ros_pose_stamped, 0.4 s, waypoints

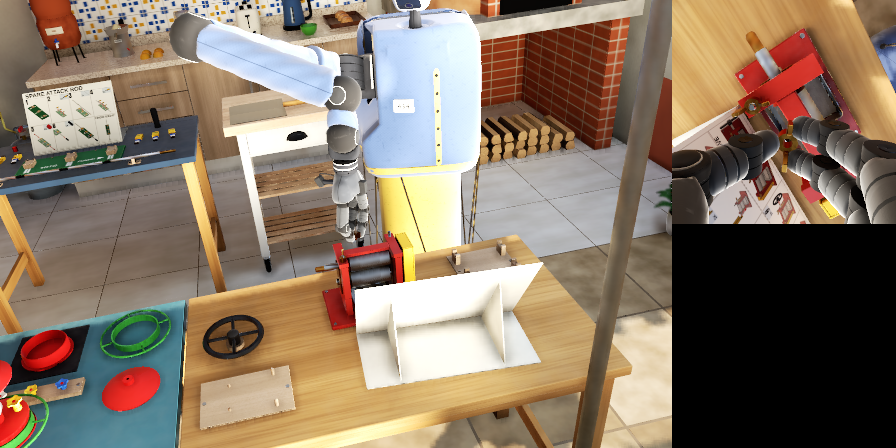R 651 -207 255, 1 0 -100, -93 36 -1, 7, tips 0 -16 176, 15 15 178, -15 13 178. Base. Camera 1887 -82 1039, -85 -11 -52, -7 99 -11
pose: {position: {x: 0.6511, y: -0.2069, z: 0.2552}, orientation: {x: -0.564, y: 0.826, z: -0.003, w: 0.004}}
gripper: {position: 0.0069}
thumb: {thumb_x: 0.0000, thumb_y: -0.0155, thumb_z: 0.1763}
index: {index_x: 0.0152, index_y: 0.0149, index_z: 0.1776}
middle: {middle_x: -0.0152, middle_y: 0.0128, middle_z: 0.1778}
base: {forward: 0.0000, left: 0.0000, turn_left: 0.000}

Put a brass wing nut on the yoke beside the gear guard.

pose: {position: {x: 0.6128, y: -0.1644, z: 0.2548}, orientation: {x: -0.737, y: 0.676, z: 0.000, w: 0.003}}
gripper: {position: 0.0000}
thumb: {thumb_x: 0.0000, thumb_y: -0.0091, thumb_z: 0.1739}
index: {index_x: 0.0152, index_y: 0.0104, index_z: 0.1763}
middle: {middle_x: -0.0152, middle_y: 0.0079, middle_z: 0.1758}
base: {forward: -0.0001, left: -0.0001, turn_left: 0.000}
